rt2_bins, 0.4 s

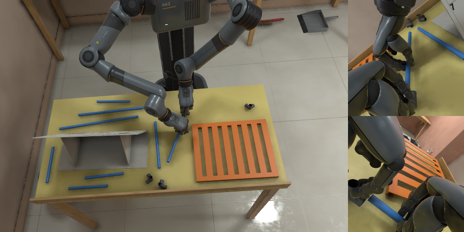R 543 -115 815, 0 1 -100, 50 86 2, 6, tips 16 31 124, 24 54 125, 6 54 125, -13 42 56. L 445 -78 829, -3 -2 -100, -99 11 3, 7, tips 17 -35 124, 24 -58 124, 6 -60 124, -14 -42 56. Base. Camera 1183 -211 2051, -50 6 -86, 22 97 -6

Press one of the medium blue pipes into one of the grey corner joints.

0 135 118 128 125 122 128 255 128 128 128 128 128 128 128 128 128 128 128 128 127 128 117 128 129 127 255 128 128 128 128 128 128 128 128 128 128 128 128 128 128 128
